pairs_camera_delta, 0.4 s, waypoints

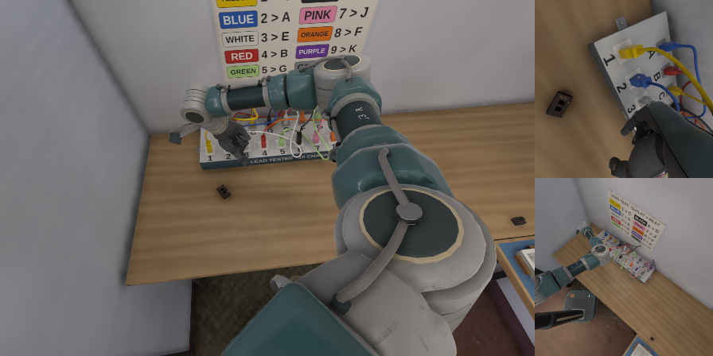R -67 -54 736, 59 73 34, -11 -35 93, 22, tips 15 21 124, 15 73 126, 6 43 74, -10 40 66, -21 39 60. Base. Head -45 57. Camera 697, 0 -54 -84

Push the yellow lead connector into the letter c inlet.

position x=+5 y=+37 z=-14 rotation rx=-4.1 ry=+0.5 rz=-0.5 grip=-1 thumb thumb_x=+0 thumb_y=+0 thumb_z=+0 index index_x=+0 index_y=-1 index_z=+0 middle middle_x=+0 middle_y=+0 middle_z=+0 ring ring_x=+0 ring_y=+0 ring_z=-1 little little_x=+0 little_y=+0 little_z=+0 | base forward=+0 left=+0 turn_left=+0.0
